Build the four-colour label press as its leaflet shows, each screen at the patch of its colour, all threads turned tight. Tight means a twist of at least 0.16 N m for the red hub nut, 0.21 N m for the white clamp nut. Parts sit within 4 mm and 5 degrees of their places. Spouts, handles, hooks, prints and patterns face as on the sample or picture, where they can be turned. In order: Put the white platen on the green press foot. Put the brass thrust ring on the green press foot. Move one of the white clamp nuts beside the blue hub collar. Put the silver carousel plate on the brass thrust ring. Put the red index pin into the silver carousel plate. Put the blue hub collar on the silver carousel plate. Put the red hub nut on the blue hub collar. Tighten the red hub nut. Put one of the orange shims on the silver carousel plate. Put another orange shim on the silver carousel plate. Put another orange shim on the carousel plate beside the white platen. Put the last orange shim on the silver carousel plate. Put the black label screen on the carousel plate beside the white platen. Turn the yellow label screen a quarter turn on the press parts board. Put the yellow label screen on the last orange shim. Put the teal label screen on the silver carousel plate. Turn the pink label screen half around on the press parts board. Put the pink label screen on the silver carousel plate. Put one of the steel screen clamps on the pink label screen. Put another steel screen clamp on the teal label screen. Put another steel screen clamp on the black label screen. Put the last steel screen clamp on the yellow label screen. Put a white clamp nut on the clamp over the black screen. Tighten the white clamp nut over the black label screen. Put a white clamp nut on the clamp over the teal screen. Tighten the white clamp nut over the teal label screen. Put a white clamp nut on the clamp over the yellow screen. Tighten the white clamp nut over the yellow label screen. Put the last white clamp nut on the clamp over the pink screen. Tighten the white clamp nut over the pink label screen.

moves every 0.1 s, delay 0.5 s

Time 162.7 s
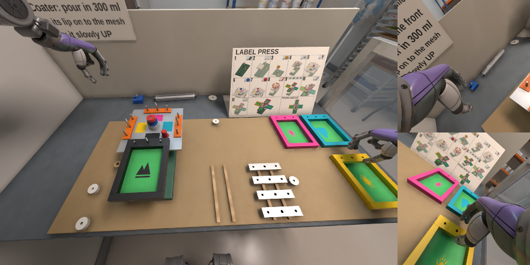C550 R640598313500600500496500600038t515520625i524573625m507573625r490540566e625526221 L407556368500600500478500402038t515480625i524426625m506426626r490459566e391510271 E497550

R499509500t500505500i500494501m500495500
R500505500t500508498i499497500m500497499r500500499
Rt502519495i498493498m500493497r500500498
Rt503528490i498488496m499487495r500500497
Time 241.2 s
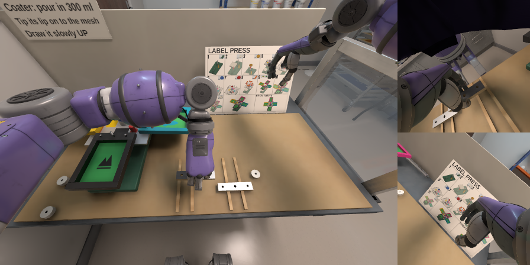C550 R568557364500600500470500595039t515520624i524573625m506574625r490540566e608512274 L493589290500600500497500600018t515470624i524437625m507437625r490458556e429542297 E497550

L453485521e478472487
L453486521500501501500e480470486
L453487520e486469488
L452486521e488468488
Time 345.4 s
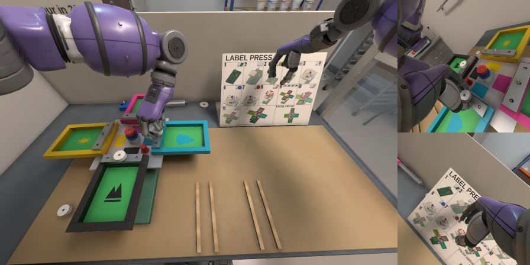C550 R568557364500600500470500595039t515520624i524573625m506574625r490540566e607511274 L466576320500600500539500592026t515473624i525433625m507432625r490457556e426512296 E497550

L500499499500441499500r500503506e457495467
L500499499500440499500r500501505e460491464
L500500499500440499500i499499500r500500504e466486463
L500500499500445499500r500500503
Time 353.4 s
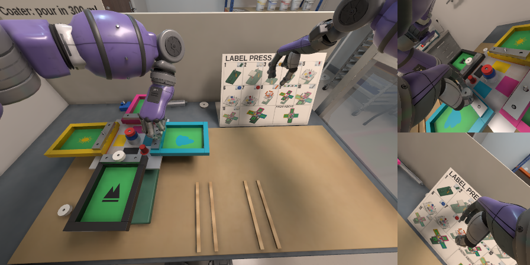C550 R568557364500600500470500595039t515520624i524573625m506574625r490540566e607511274 L467576320501600499532500595019t525467623i523430625m504437624r490458556e425516296 E497550

L497500500500457500500e477502491
L497500500500446500500i500501500
L498500500500449500500t490500501i500503500m502499500r500501509e467500484
L500500500499468500500t490499501i500508500
L500499501500488500500i500510500m501499500
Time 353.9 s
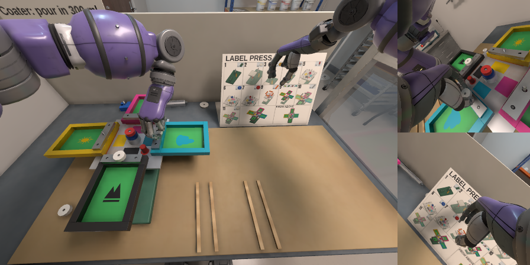C550 R568557364500600500470500595039t515520624i524573625m506574625r490540566e607511274 L466576320501600500531500595023t525469623i523428625m504434625r490459557e424516296 E498550

L501500501t499494498i500501499m500503499
L501500501500503499500t502481494i499505498m499510497r500500498
L500500500500516499500t504470488i498511496m499515495r500500497
L501500500500529500500t504469487i498514496m500514495r500500497
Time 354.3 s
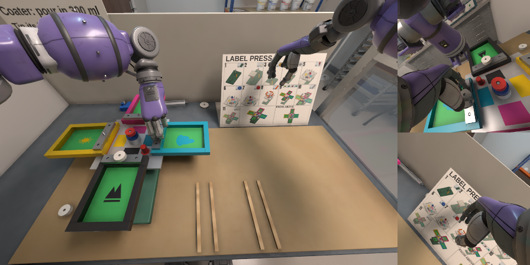C550 R568557365500600500470500595039t515520624i524573625m506574625r490540566e608511274 L466577320500600500467500594026t523471624i523428625m505432625r490459559e414517291 E498550

L501500500500534501500t502473489r500500497e523498511
L500500500500536501500m500513495r500500497
L499499500500536500500t496473488i498516495m500513495e519495507
L499499500500532500500t494473488m500513495r500499497
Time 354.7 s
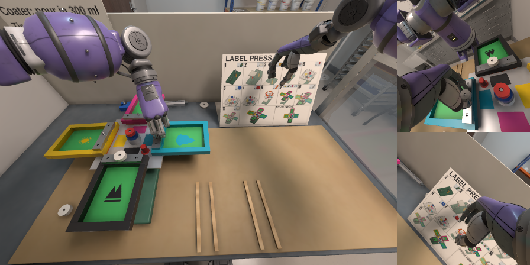C550 R568557364500600500470500595039t515520624i524573625m506574625r490540566e607511274 L466576320500600500459500591023t518470624i524432625m506432625r490460565e412517290 E497550

L498499501501520501500t491474489i499517495
L498499501501508501500t489474489r500499497
hold
hold
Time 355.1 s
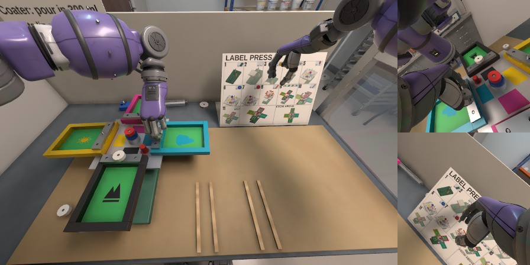C550 R568557364500600500470500595039t515520624i524573625m506574625r490540566e607511274 L466576320500600500503500600018t526467623i523432625m505435624r490460561e420516294 E497550

Lt493481493i499513497m501508497r500499499
Lt497495498i499504499m501502499r500500501
Lt500501500i500499500m500499500
Lt500501500i500499500m500498500
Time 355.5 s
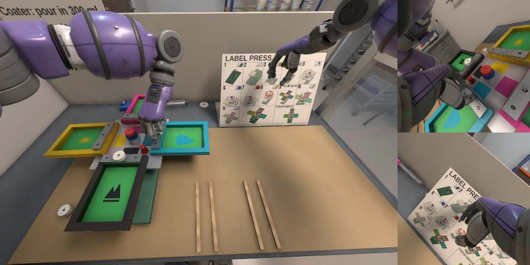C550 R568557364500600500470500595039t515520624i524573625m506574625r490540566e607511274 L466576320501600500533500594016t529465623i523431625m504437624r490459558e424516296 E497550

Lt499502500i500498500m500498500
L498500501500500500500t499502500i500498500m500499500
Lt497508501i500494500m501495500r500501501
Lt492509501i500496500m501494500r500501505
Lt490508501i500499500m503494500r500501506
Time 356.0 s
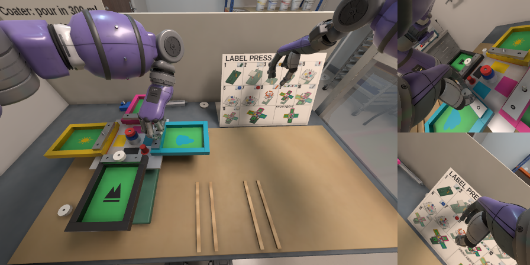C550 R568557364500600500470500595039t515520624i524573625m506574625r490540566e607511274 L466576320500600500533500594020t529467623i523430625m503435625r490458557e424516296 E497550

Lt491505501i500503500m502498500r500500506
L500498499
Re500500500 L500488499500498500500t497501500r500500502e500487498
L497479498500493500500t498503500i500497500m500497500e498477495
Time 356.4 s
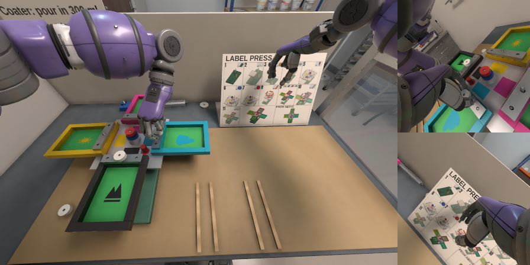C550 R568557364500600500470500595039t515520624i524573625m506574625r490540566e607511274 L466576320500600500533500594029t527472623i524425625m504430625r490459558e424516296 E497550

L488476491500484500500
L477481482500474500500
L468488476500467500500e450493472
L465496474499465500500t500501500e446499465
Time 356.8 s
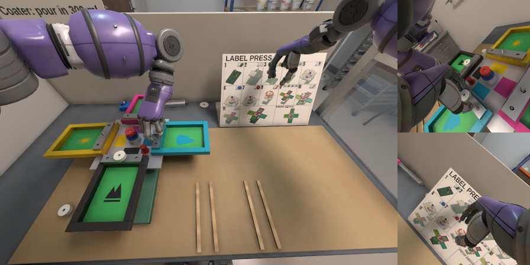C550 R568557364500600500470500595039t515520624i524573625m506574625r490540566e607511274 L466575320500600500533500594037t517479625i524427625m506427625r490459565e424516296 E497550

L464501473499464500500e446502459
L465505473499464499500e449507455
L466507474500464499500e453509450
L468508475500464500500
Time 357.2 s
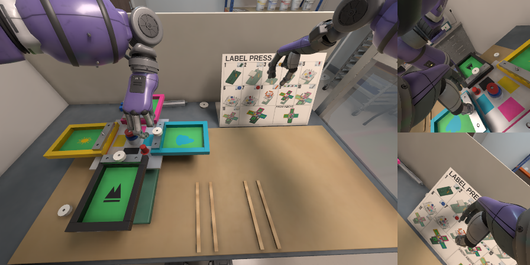C550 R568557364500600500470500595039t515520624i524573625m506574625r490540566e607511274 L459567315500600501506499600042t515481624i524424625m506424625r490460566e416509291 E497550

L468510475499464500500
L468512476499464500500
L468513476499463500500
L469513476500464500500
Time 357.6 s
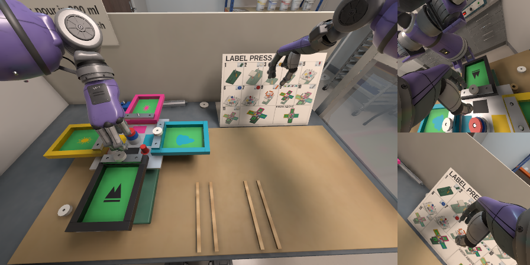C550 R568557364500600500470500595039t515520624i524573625m506574625r490540566e608511274 L444568304501600500455500589043t515482624i524424625m506424625r490460566e394509274 E497550

L469514477500465500500
L469516477500464500500
L470519477499464500500e503534432
L470521476499464500500e511534435
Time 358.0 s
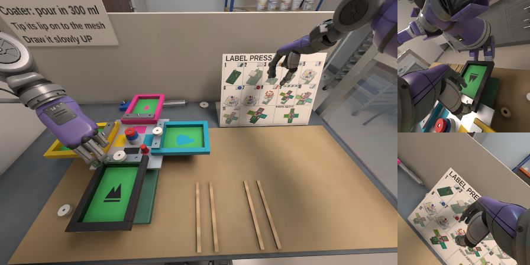C550 R568557364500600500470500595039t515520624i524573625m506574625r490540566e608511274 L431572293500600500416500554043t515482624i524424625m506424625r490460566e378516250 E497550

L470524477500464500500e518532437
L470527477500464500500e523526440
L474531480500467500500e524519450
L479532483500471500500e523514460
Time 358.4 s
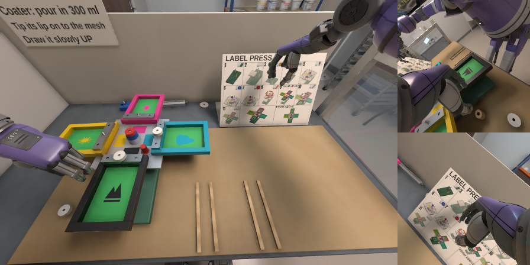C550 R568557364500600500470500595039t515520624i524573625m506574625r490540566e608511274 L418578283500600500400500504043t515482624i524424625m506424625r490460566e372529222 E497550

L487527490500479501500
L494520495500487501500
L498511499500494500500
L499503500500498500500
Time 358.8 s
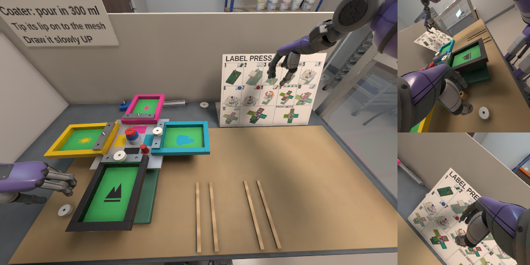C550 R568557364500600500470500595039t515520624i524573625m506574625r490540566e608511274 L405589274501600500412501453043t515482624i524424625m506424625r490460566e379542195 E497550

L500500500
hold
L500501500
L500508500
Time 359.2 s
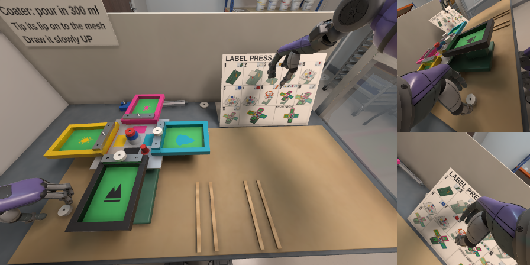C550 R568557364500600500470500595039t515520624i524573625m506574625r490540566e607511274 L401599270500600500428501431043t515482624i524424625m506424625r490460566e386546183 E497550

L501514501499500501500
L501514500
L500512500t500496500i500503500m500503500e500503502
L500510500t500491500i500509500m500508500e501505501
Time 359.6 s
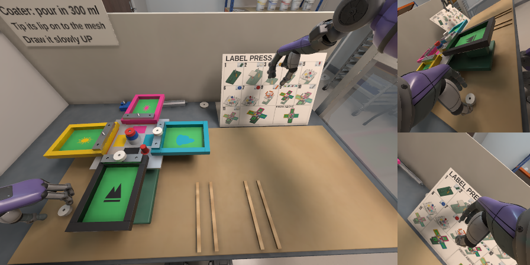C550 R568557364500600500470500595039t515520624i524573625m506574625r490540566e607511274 L401600270500600500428500430043t515482624i524424625m506424625r490460566e386546182 E497550

L500508500t500488500i500512500m500511500
L500505500t500497500i500502500m500501500
Lt501486496i499507498m500506498r500500498
Lt502476492i498511496m500510496r500500497
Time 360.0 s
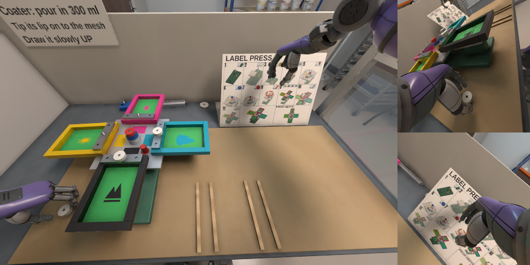C550 R568557364500600500470500595039t515520624i524573625m506574625r490540566e607511274 L401605270499600499428499430043t515482624i524424625m506424625r490460566e386546183 E498550

Lt503473489i498515495m500513495r500500497
Lt503474490r500500497
Lt502480494i499512497m500510497r500500497
hold
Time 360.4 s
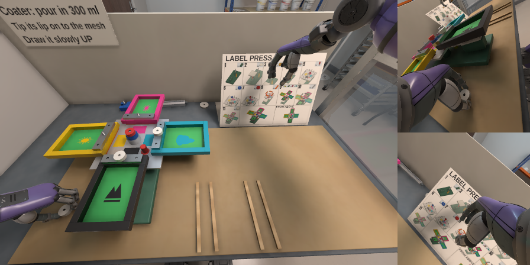C550 R568557364500600500470500595039t515520624i524573625m506574625r490540566e607511274 L401607270500600499428499430027t515473625i524432626m506431625r490460566e386547183 E497550

Lr500499497
Lt502480493
hold
L500497500r500499498
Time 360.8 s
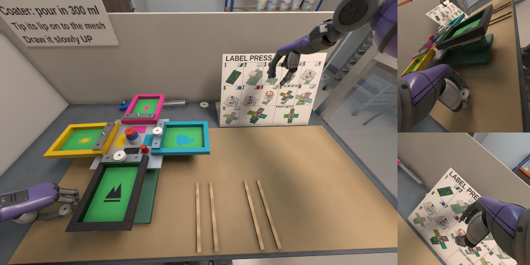C550 R568557364500600500470500595039t515520624i524573625m506574625r490540566e607511274 L401608270499600499428499430021t515469623i524433625m506433624r490460561e386547184 E497550

L500486501
L502474505500499500500
L507463515500497500500e493495509
L512457526500495500500e487493520
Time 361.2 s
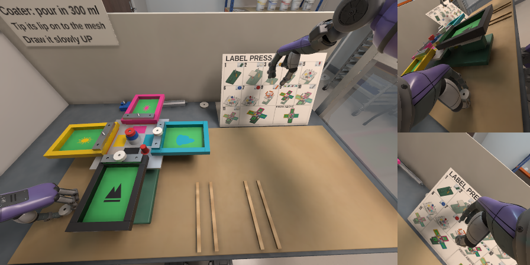C550 R568557364500600500470500595039t515520624i524573625m506574625r490540566e607511274 L401608270499600499428499430021t515470624i524434625m506434625r490459558e386547184 E497550

L515458534500494500500e482489530
L517461539500493500500e480485538
L519465543500493500500e480483544
L520468545500493500500
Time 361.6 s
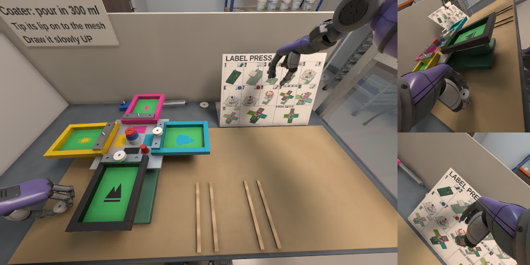C550 R568557364500600500470500595039t515520624i524573625m506574625r490540566e608511274 L401600272499600499429499429021t515470624i524434625m506434625r490458556e385546184 E497550

L521472546500493499500t502478492i498512496m500511496r500499499
L521475548501493499500t502480493m500510496
L522481548501493500500
L519489543501494500500t503478492
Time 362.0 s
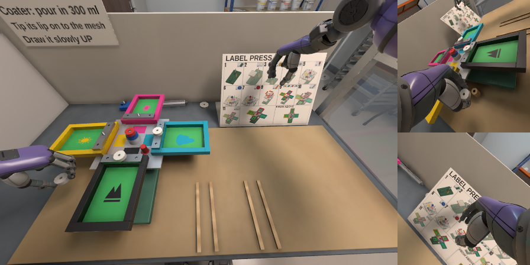C550 R568557364500600500470500595039t515520624i524573625m506574625r490540566e608511274 L408583286499600499436499423021t515470624i524434625m506434625r490458556e379542195 E497550

L515499533501496500500t503475490i498513496m499512495
L508507519501497500500t504472488i497515495m499514494
L503507507t504470488i497516495
Lt502479493i498512497m500510496
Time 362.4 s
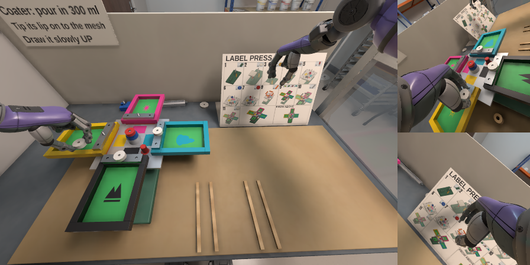C550 R568557364500600500470500595039t515520624i524573625m506574625r490540566e607511274 L417571306500600499444499417021t515470624i524434625m507434625r490457556e372531218 E497550

Lt502480494
Lt502480493
L499501500
L499503500
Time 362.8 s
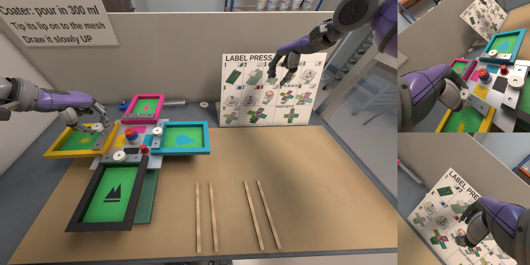C550 R568557364500600500470500595039t515520624i524573625m506574625r490540566e607511274 L422571318500600499449499414021t516470623i524434625m506434624r490457556e373524233 E497550

L498506499
L499507499
L500507500
L500507500
